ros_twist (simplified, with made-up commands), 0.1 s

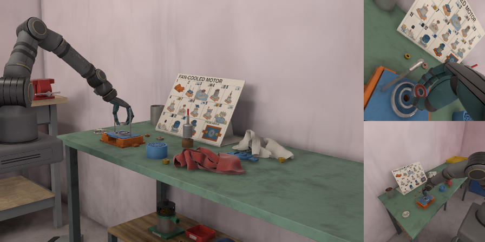R 540 73 88, -1 -1 -100, 91 -41 0, 26, tips 13 20 104, 20 58 105, 5 59 105. Base. Camera -517 -1427 463, 67 72 -20, 73 -68 1

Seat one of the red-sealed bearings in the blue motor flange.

twist: {linear: {x: 0.000, y: -0.001, z: -0.013}, angular: {x: 0.00, y: 0.00, z: 0.00}}
gripper: {position: 0.011}
thumb: {thumb_x: 0.000, thumb_y: 0.000, thumb_z: 0.000}
index: {index_x: 0.000, index_y: 0.000, index_z: 0.000}
middle: {middle_x: 0.000, middle_y: 0.000, middle_z: 0.000}
cmd_vel: {linear: {x: 0.000, y: 0.000}, angular: {z: 0.00}}
